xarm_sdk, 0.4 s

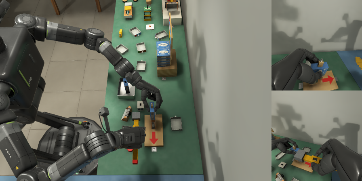R 557 -273 264, 0 59 -81, 100 1 0, 8, tips 16 30 124, 15 61 125, 6 45 62, -10 43 56, -22 42 51. L 617 -117 159, 6 -68 -73, -99 -11 2, 15, tips 15 -31 125, 24 -60 126, 6 -62 125, -10 -43 56, -22 -42 51. Base. Camera 650 -723 1143, -9 58 -81, 100 3 -9
right.set_servo_cartesian([557.1, -273.4, 264.5, 179.8, -36.1, 90.4])
right.set_gripper_position(72)
right.move_thumb(15.8, 29.7, 124.0)
right.move_index(15.4, 61.1, 125.4)
right.move_middle(6.5, 44.7, 62.5)
right.move_ring(-9.9, 43.1, 55.7)
right.move_little(-21.9, 42.1, 50.6)
left.set_servo_cartesian([616.8, -117.2, 159.3, 178.6, -43.4, -82.7])
left.set_gripper_position(136)
left.move_thumb(15.0, -30.9, 124.8)
left.move_index(24.1, -60.2, 126.0)
left.move_middle(6.1, -62.4, 125.0)
left.move_ring(-10.1, -43.0, 55.6)
left.move_little(-21.9, -42.0, 50.9)
base.move(0.0, 0.0, 0.0)

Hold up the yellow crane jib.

right.set_servo_cartesian([557.1, -273.3, 264.6, 179.8, -36.1, 90.4])
right.set_gripper_position(0)
right.move_thumb(16.3, 43.7, 120.0)
right.move_index(17.7, 46.9, 120.7)
right.move_middle(6.4, 44.7, 62.4)
right.move_ring(-10.0, 43.3, 55.6)
right.move_little(-21.5, 42.1, 50.5)
left.set_servo_cartesian([616.9, -116.3, 140.5, 178.6, -43.3, -82.6])
left.set_gripper_position(8)
left.move_thumb(16.2, -41.7, 121.8)
left.move_index(22.9, -52.6, 123.8)
left.move_middle(6.5, -58.7, 123.9)
left.move_ring(-10.2, -43.3, 55.4)
left.move_little(-21.2, -41.2, 51.5)
base.move(0.0, 0.1, 0.0)
